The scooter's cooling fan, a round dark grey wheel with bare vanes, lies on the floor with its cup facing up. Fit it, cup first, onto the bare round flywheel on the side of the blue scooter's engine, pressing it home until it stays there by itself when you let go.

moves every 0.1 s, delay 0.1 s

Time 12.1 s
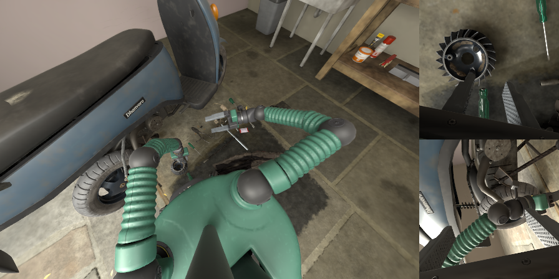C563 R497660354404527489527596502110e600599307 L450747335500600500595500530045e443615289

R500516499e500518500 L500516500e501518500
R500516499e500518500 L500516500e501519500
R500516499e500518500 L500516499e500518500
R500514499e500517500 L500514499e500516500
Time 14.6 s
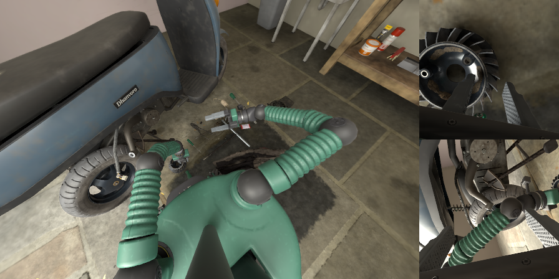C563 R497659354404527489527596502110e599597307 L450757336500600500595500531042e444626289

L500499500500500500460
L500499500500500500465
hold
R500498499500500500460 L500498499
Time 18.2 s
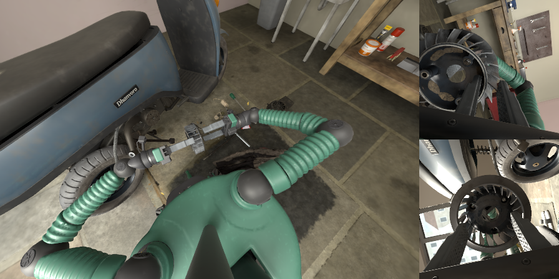C563 R491640328409500458500600500067e600601308 L482629316590500543521413455026e378634222

hold
R500499499
hold
L500498499501500500500
R500499500
hold
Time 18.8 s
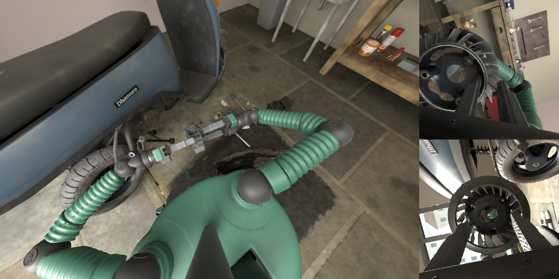C563 R491641328409500458500600500067e600601308 L483629316590499543521413454026e378635222

hold
hold
R497498498
R494498497
R492498496500499500500
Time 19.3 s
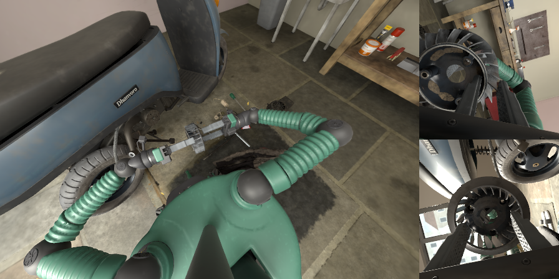C563 R490640327409500458500600500067e600601308 L483629316590499543521413454026e378635222

R491498496
R493498496
R495498497500500499513
hold
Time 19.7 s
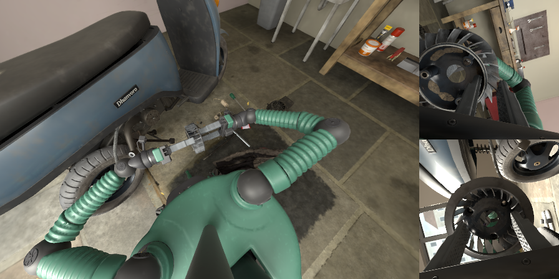C563 R487640326410500457500600500072e599601310 L483629316590499543521413454026e378635222

hold
hold
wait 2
L500499500500500500519
hold
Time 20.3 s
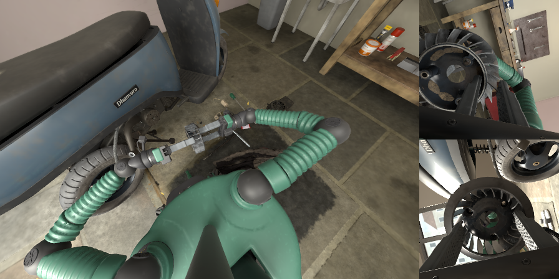C563 R487640326410501457501600500078e599601310 L483629316590499543521413454035e378635222

hold
hold
Re504511498
Re509522494
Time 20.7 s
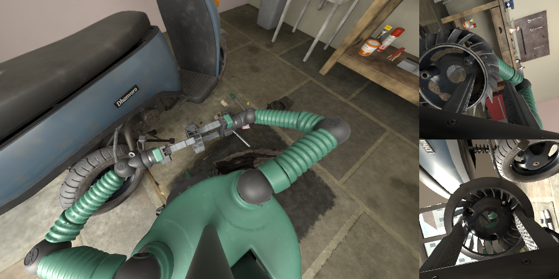C563 R487641326410501457501600500078e600603310 L483629317590499543521413455045e379635222

Re510528492
Re509528491
Re506523493 L498498498
R501498500 L495498496
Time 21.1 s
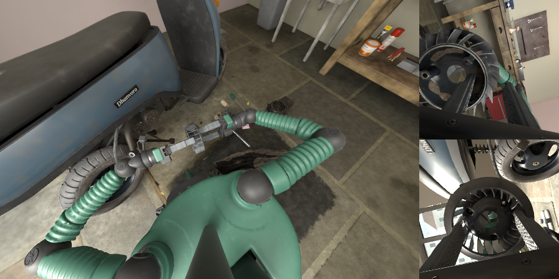C563 R487640326410501457501600500078e603613306 L482629316590499543521413455045e378634222

R501498500 L490497494
R502499501500501501500 L484496492
R499502505500503500500 L481490491
R493506510500505499500 L482482491
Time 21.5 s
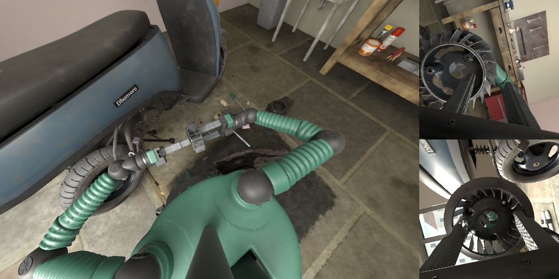C563 R487640327409501459501600500078e604614306 L476627313590499543521413455045e378634216

R483512515500508499500 L485477492
R474517520500512499500 L490476494
R467521524500515498500 L495479497
R464523527500517497500 L498485498
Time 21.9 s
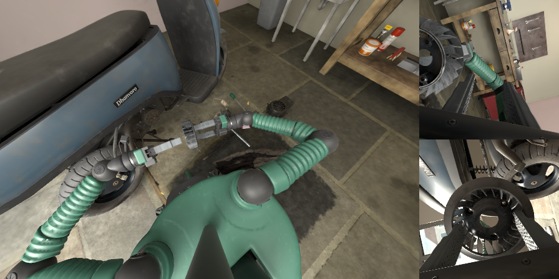C563 R477648336404503474503600500078e602620310 L472618311590500543521413455045e377628212

R463524529500518497500 L499492499
R463525529500518497500
R463525528500518497500
R463525528500518497500
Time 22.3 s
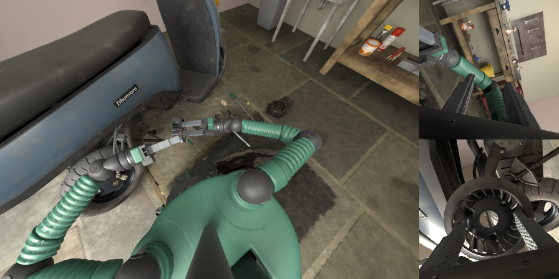C563 R459660350400507502507600498078e596632316 L471616311590500543521413455045e377627212

R463525528500518497500
R464525528500518497500
R465524528500518497500
R465524529500518497500
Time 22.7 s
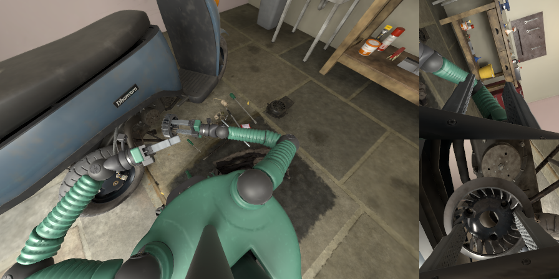C563 R443672362404511527510599495078e584651320 L471616311590499543521413455045e377627212

R465523528500517497500e457546500
R466522527500516498500e454542497
R469519523500514498500e456535496 Le501503500
R472515520500510499500e460527498
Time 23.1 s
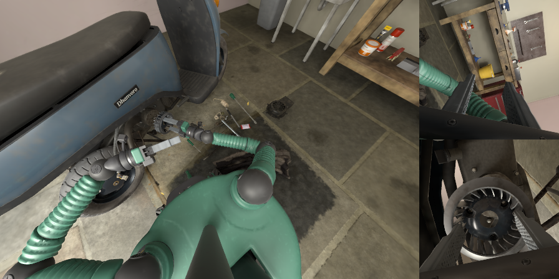C563 R431681372412514545513599493078e566669320 L471617311590499543521413455045e377629212

R476509516501506499500e467516501 L500498499
R480505513e475508503
R486501509500502500500e483503504
R491499505
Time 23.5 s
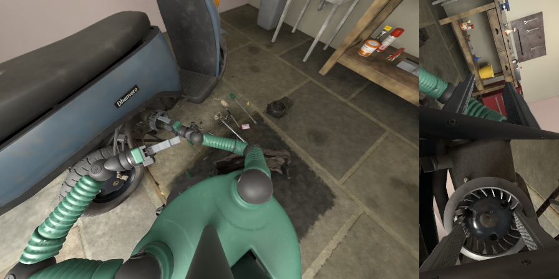C563 R422685378415515550513599492078e555673321 L471617311590499543521413455045e377629212

R495498503
hold
hold
hold
hold
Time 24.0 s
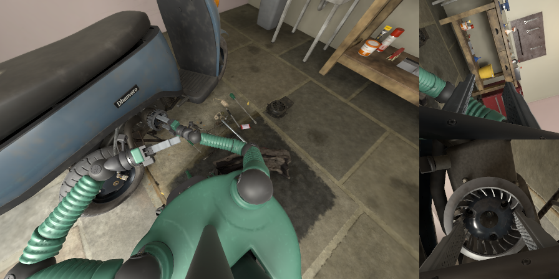C563 R421685378415515550513599492078e554673322 L471617311590499543521413455045e377629212

hold
R500497500
hold
R501497500
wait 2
R496499501
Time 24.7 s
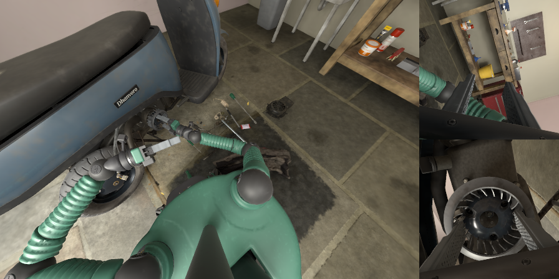C563 R421685379415515550513599492078e554673322 L471617311590499543521413455045e377629212

R493499502
R493499503e494497505
R495499503e495495506
R495499502e495497504
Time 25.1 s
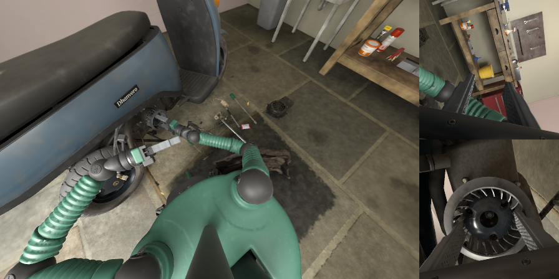C563 R418685380415515550513599492078e551672324 L471617311590499543521413455045e377629212

R495499503e494500502
R493500504e493498504
R492499504500500500500e492496506
R493499503e493496506
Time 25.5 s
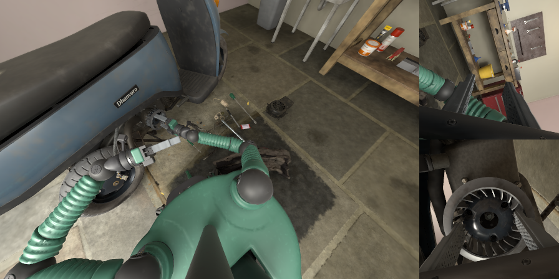C563 R417685381415515550513599492078e550671325 L471617311590499543521413455045e377629212

R492499504e492497505
Re492498504
hold
hold
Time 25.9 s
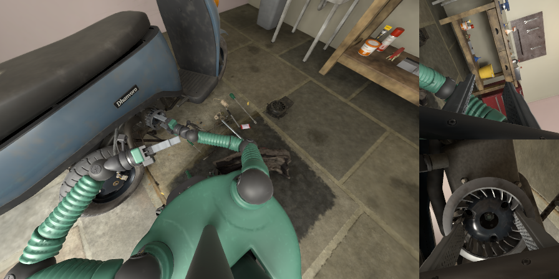C563 R416685381415515550513599492078e550670326 L471616311590499543521413455045e377629212

hold
R495498502
R498498500500500500490
hold
hold
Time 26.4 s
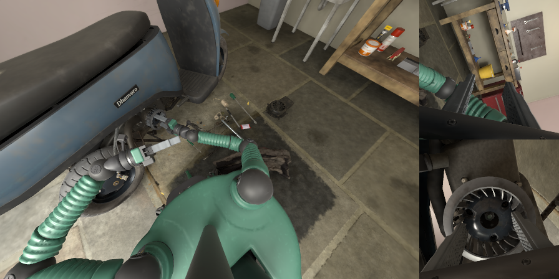C563 R416685381415515550513599492068e550670326 L471616311590499543521413455045e377629212

hold
R501499499
R505498497
R511496494
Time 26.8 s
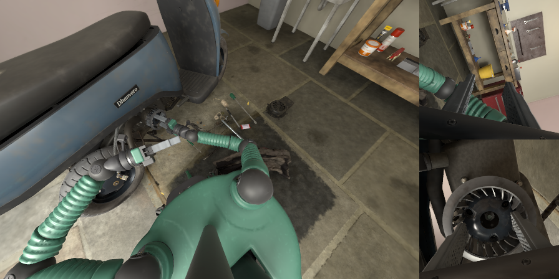C563 R417685380415515550513599492068e551670326 L471616311590499543521413455045e377629212

R521494488
R529494483
R533493481
R532493482
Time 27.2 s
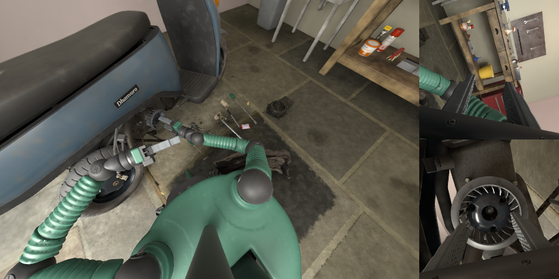C563 R428683374415515550513599492068e562670322 L471616311590499543521413454045e377629212

R524494486
R515496491
R507497495
hold
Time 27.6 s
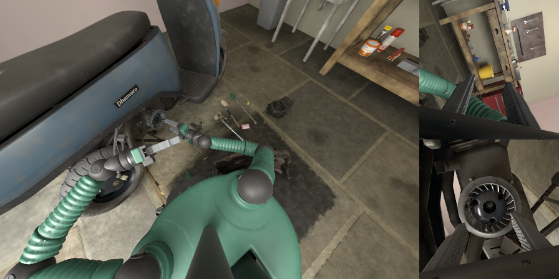C563 R436682370415515550513599492068e570668318 L471616311590499543521413455045e377629212

hold
hold
hold
hold
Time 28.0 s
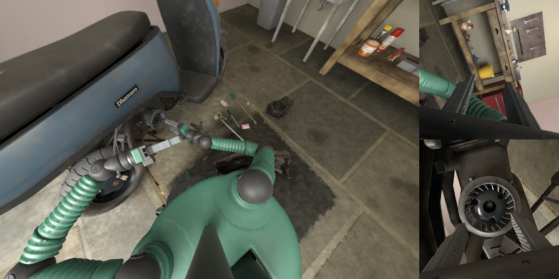C563 R436682370415515550513599492068e570668318 L471616311590499543521413455045e377629212

hold
hold
hold
hold
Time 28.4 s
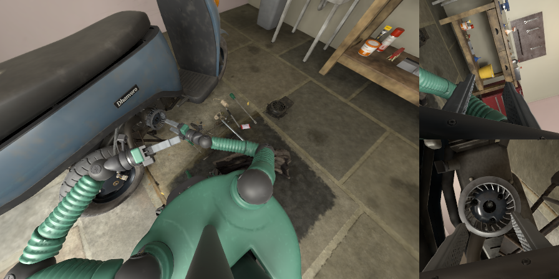C563 R436682370415515550513599492068e570668318 L471616311590499543521413455045e377629212

done
